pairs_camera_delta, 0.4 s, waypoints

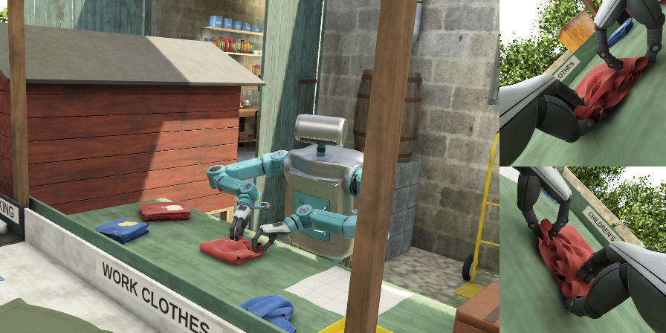R -48 285 2018, -18 98 -11, -30 -16 -94, 37, tips 14 21 124, 21 73 125, 4 73 125. L 34 316 1918, -46 89 5, 83 41 37, 4, tips 17 -40 122, 21 -59 125, 4 -60 124. Base. Camera 718, 6 -98 -20

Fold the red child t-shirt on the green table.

R: position x=-1 y=+4 z=-2 rotation rx=-1.2 ry=-0.2 rz=+0.4 grip=-22 thumb thumb_x=+2 thumb_y=+17 thumb_z=-3 index index_x=-1 index_y=-10 index_z=-2 middle middle_x=+0 middle_y=-6 middle_z=-1 | L: position x=+0 y=+4 z=+0 rotation rx=+0.1 ry=+0.1 rz=-0.4 grip=-4 thumb thumb_x=+1 thumb_y=-20 thumb_z=-9 index index_x=-1 index_y=+16 index_z=-6 middle middle_x=+0 middle_y=+7 middle_z=-3 | base forward=+0 left=+0 turn_left=+0.0
